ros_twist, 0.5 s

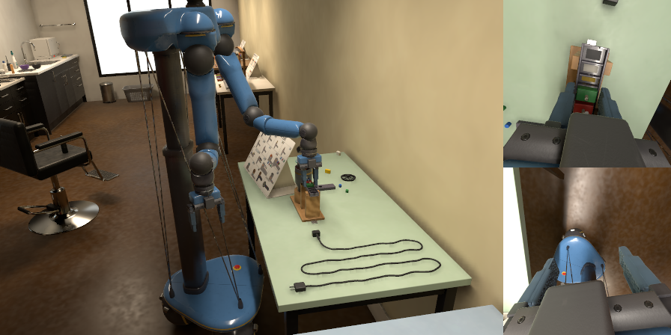R 135 -520 189, 0 0 -100, -82 -58 0, 94. L 489 -127 154, 4 -13 -99, -96 -26 0, 38. Base. Camera 461 -1629 886, -13 91 -40, 99 12 -5

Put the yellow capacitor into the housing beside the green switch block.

right_twist: {linear: {x: 0.000, y: 0.000, z: 0.000}, angular: {x: 0.00, y: 0.00, z: 0.00}}
right_gripper: {position: 0.094}
left_twist: {linear: {x: 0.004, y: 0.005, z: 0.051}, angular: {x: 0.00, y: 0.00, z: 0.00}}
left_gripper: {position: 0.048}
cmd_vel: {linear: {x: 0.000, y: 0.000}, angular: {z: 0.000}}
